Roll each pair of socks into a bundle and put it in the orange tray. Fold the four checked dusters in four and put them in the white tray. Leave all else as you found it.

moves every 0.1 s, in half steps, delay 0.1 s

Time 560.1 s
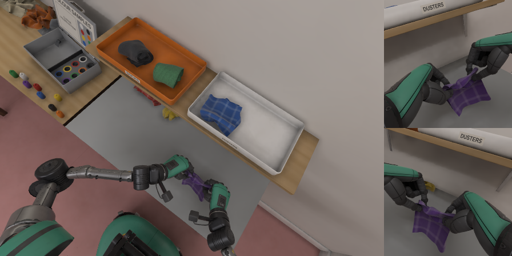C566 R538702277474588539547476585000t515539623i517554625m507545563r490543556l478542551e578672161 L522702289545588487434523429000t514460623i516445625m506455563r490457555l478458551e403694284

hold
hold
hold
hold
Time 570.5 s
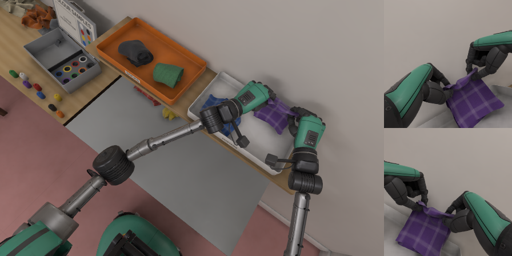C566 R596634325507558581526420555000t515539624i517554625m507545563r490543556l478542551e573658196 L581634337575558532456580459000t514460624i516445626m506455563r490457555l478458551e460661287

R497516495 L497514495
R490516482502500499500 L489514484502500499500
R484510477503500498500 L482510478503500498500e479530508
R483508475505500497500 L481508477504500495500e477530506
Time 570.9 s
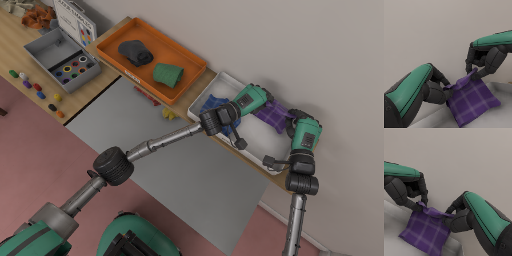C566 R596637324508557581525420554000t515539624i517554625m507545563r490543556l478542551e573660195 L579637335576557532457581460000t514460624i516445626m506455563r490457555l478458551e460664287

R483506475505500497500 L481506477504500495500e480532502
R483506475 L481506477
R481510477 L483508475
R483508475 L483508475
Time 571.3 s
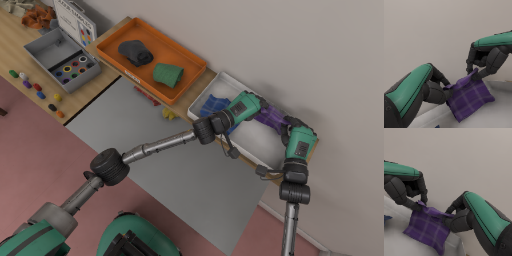C566 R592638318509555583524418552000t515539624i517554625m507545563r490543556l478542551e574666190 L576638330577554534459582461000t514460624i516445626m506455563r490457555l478458551e455671287

R481508477 L483508475
R485506479 L485506479498500501500
R489504484498498501500 L490504485
R494502492 L494502492
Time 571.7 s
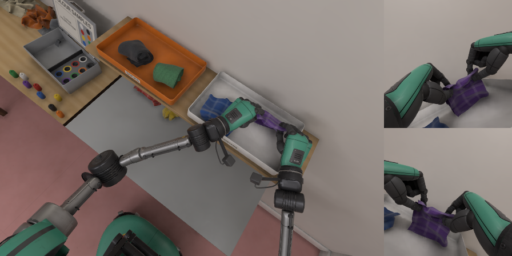C566 R589640314509555583524418552000t515539624i517554625m507545563r490543556l478542551e575669185 L572640326577555534459582461000t514460624i516445626m506455563r490457555l478458551e452675287

hold
hold
hold
hold
R498480497495500503500 L499482498496500505500
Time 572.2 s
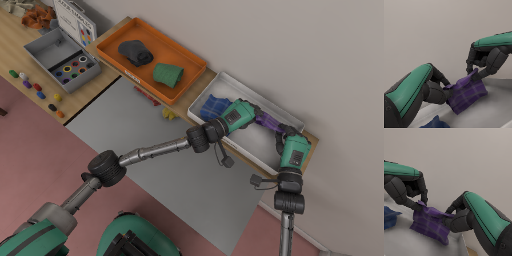C566 R588640313508556583524418553000t515539624i517554625m507545563r490543556l478542551e575670184 L572640325577555533458582461000t514460624i516445626m506455563r490457555l478458551e452676287

R497462495491500504500 L498464494492502510500
R494448487486502508500t502514495i502488495 L494448487489502512500t503487495i503515494
R489446481482502510500t502512496i502489496e508448504 L489446481486500515500t502488496i502513495
R481450472480500509500t502513495i502488495 L482448471484500516500t503487495i503515494e504446512
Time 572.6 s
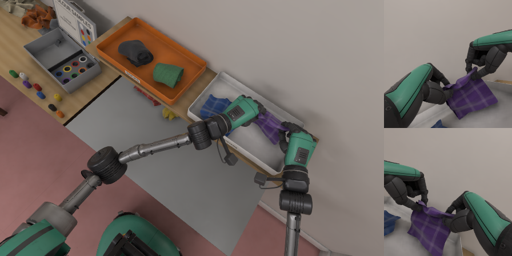C566 R587635313507560580526422556000t515539624i517554625m507545563r490543556l478542551e576664186 L572636324574560531454578458000t514460624i516445626m506455563r490457555l478458551e453670289

R475458461480498509500 L475458461484502516500t502488496i502513495e491444518
R469466456480498509500t501512496i501489496 L469466456484502516500t502487495i502515494e489452515
R468466454481500511500t502513495i502488495 L468466454484502516500t502484494i502517493
R465472454481500511500t502516494i503485494 L467472452484502516500t503481492i503520491
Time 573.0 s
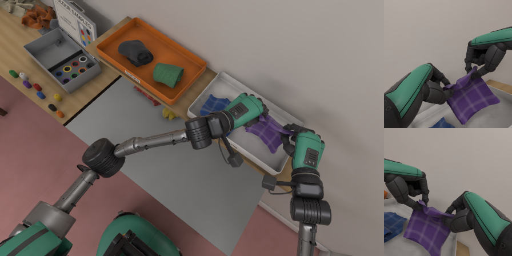C566 R582625304501572569532434568000t515539624i516554625m507545563r490543556l478542551e578655184 L566625316566572522445566449000t514460624i516445625m506455563r490457555l478458551e452658292

R466478451481498511500t502519492i503483492 L466480451484500516500t504479491i505522490
R465486449481498511500t502522491i503480491 L465488449483500514500t502481492i502520491
R465496449482500510500t503524490i504478489 L465494449485500513500t502479491i502522489
R465500449482500510500t504527488i505475487 L463498450485500513500t504476490i505525488
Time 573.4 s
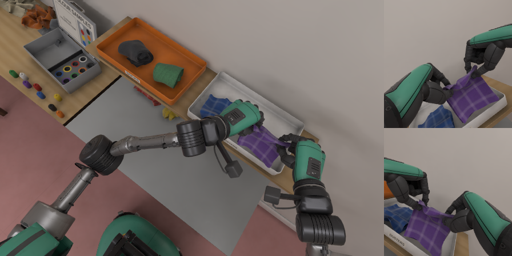C566 R574621293494581558537447577000t515539624i516554625m507545563r490543556l478542551e579650182 L558621305557581512438553442000t514460624i516446625m506455563r490457555l478458551e453653292

R462500449482500510500 L462500449485500513500t504474488i504527486
R463504450482500510500e505488479 L465504449485500513500
R468510454484500511500e503486481 L468508454486502512500
R476524466484498511500 L475524464485502513500
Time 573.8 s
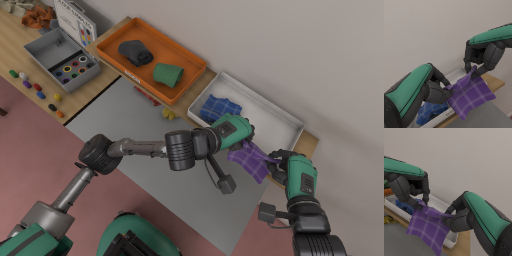C566 R566621283489586550540458582000t515540624i517554625m507545563r490543556l478542551e580647178 L551622295550586504434542437000t514460624i516446625m506455563r490457555l478458551e453652292

R483536475484498511500 L481538477485500513500t504474488
R491544487484500509500t503524489i504478489 L492544489485500510500t504477490i505524488
R497536495489500505500t502520491i503481491 L497536495489502508500t504479491i504522490
R499522498493498505500t502518493i503483493 L498520497t503487496i503514495
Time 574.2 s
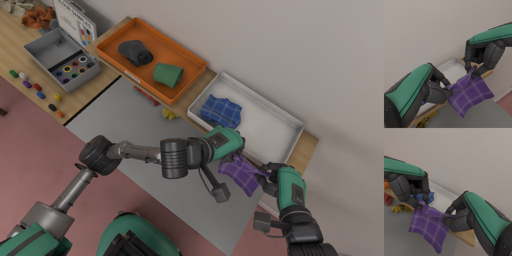C566 R561629276481591538543473586000t515540624i517554625m507545563r490543556l478542551e580648175 L545629287542590493431527433000t514460624i516446625m506455563r490457555l478458551e452655292

Rt501512496i501489496 L499506498t502488496i502513495
Lt502488496
hold
hold
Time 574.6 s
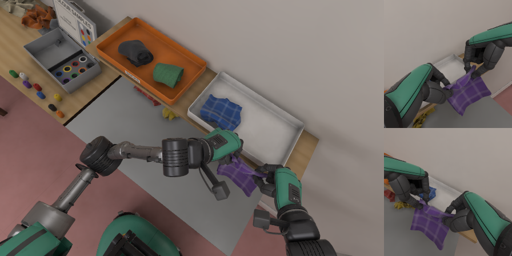C566 R561632275479591535543476587000t516540624i518554625m507545563r490543556l478542551e580649175 L545632287540591491430524433000t514460624i516445626m506455563r490457555l478458551e452656292

R505502511 L506502508
R512504521 L513504518
R519506528 L519506528
R524508532 L523508533e501490502
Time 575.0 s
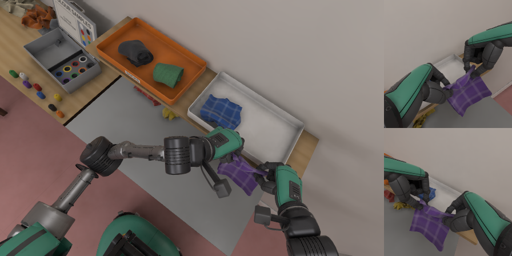C566 R562632277479591535543476587000t515540624i517555625m507545563r490543556l478542551e580649176 L546632289540591491430524433000t514460624i516445626m506455563r490457555l478458551e452656292

R524510534 L524510534500498500500e496484505
R524508534 L524508534t503486495i503515494e492482506
R524508534 L524506534t503488496i503514495e498484501
R523508533 L523508533500500500500t503486495i503515494
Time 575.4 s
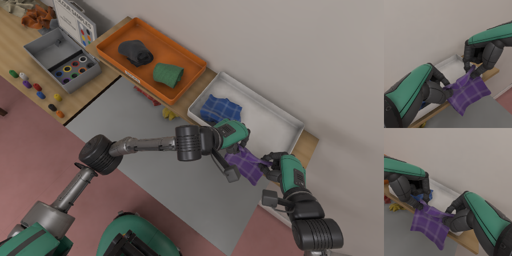C566 R567634285479591535542476587000t515540624i517555625m507545563r490543556l478542551e579650181 L552634296540591491430524433000t514460624i516445626m506455563r490457555l478458551e452654293

R523512533 L523512533t502488496i501514495
R523514533 L523516533
R523516533 L523516533498500501500
R523518533 L523518533t503487496
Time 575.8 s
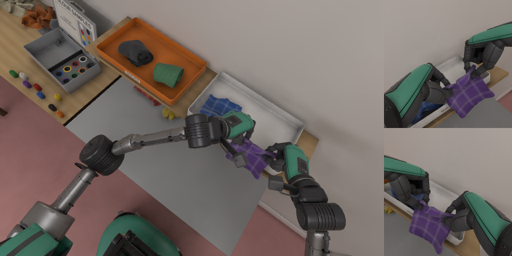C566 R572636291479591535543476587000t515540624i517555625m507545563r490543556l478542551e578650186 L556636303540591491430524433000t514460624i517446626m506455563r490457555l478458551e454652292

R522518531 L523518530
R522518531500500500500 L521518530
R518514526497500500500 L518516526500498500500t503486495
R514510520 L515512521i503514494
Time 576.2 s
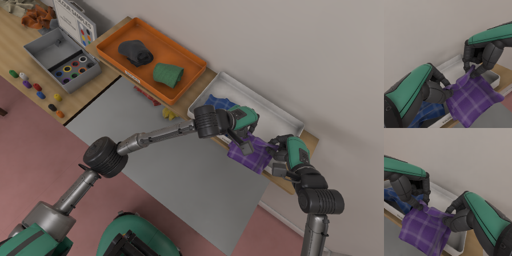C566 R578641299479591535542477587000t515540624i517555625m507545563r490543556l478542551e576651191 L562641310539592490430522433000t514460624i516446626m506455563r490457555l478458551e457652290

R507506510 L507506510500500500500
hold
hold
hold
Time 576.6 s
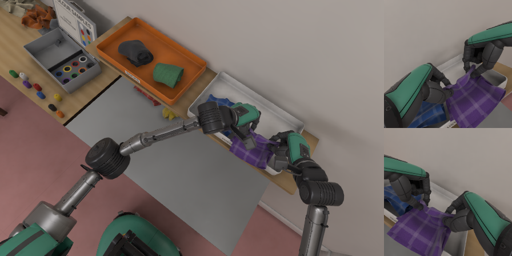C566 R580643302479592534542477588000t515540624i517555625m507545563r490543556l478542551e575650193 L564643313539592490430522432000t515460624i518445626m506455563r490457555l478458551e458652289

R500498500 L500498500
hold
hold
hold
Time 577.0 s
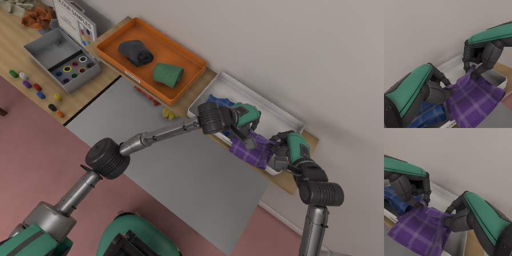C566 R580643302479592534543477588000t515540624i517555625m507545563r490543556l478542551e575650193 L564643313539592490430522432000t515460624i518445626m506455563r490457555l478458551e458651289

R503502505 L503502505
R509506513 L509508513
R514512520 L514512520
R519514523498502501500 L517512525498500501500
R519514523 L518512526
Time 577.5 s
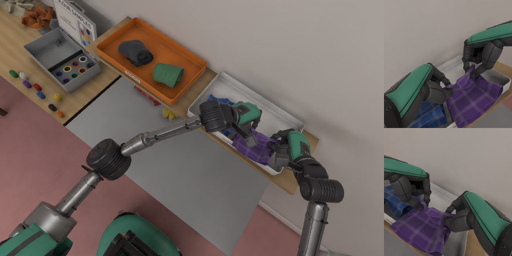C566 R582644304479592534542477588000t515540624i517555625m507545563r490543556l478542551e574650195 L566644316539592490430522432000t515460624i518445626m506455563r490457555l478458551e459651288

R517512525498500501500 L519514523
R517512525 L517514525
R517512525 L517514525500500500500
R517514525 L517514525
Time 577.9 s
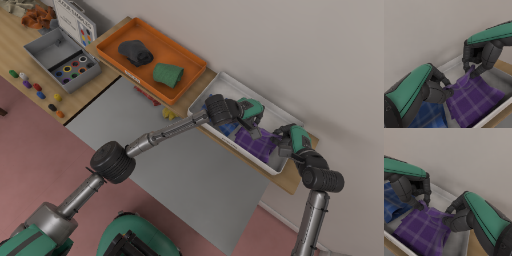C566 R586647310478592532543479588000t515540624i517555625m507545563r490543556l478542551e571649200 L570647321538592489429521432000t515460624i518445626m506455563r490457555l478458551e463648286

R516512523 L518514522
R515510519 L515510519
R510508515 L511508516
R506504508
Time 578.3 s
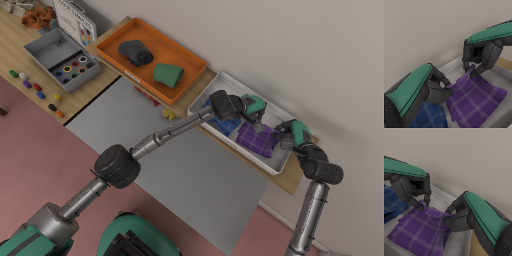C566 R590650315478592533543479588000t515540624i517555625m507545563r490543556l478542551e568648205 L574650326538592489429521432000t515460624i518445626m506455563r490457555l478458551e467645282

hold
L500498500
hold
hold
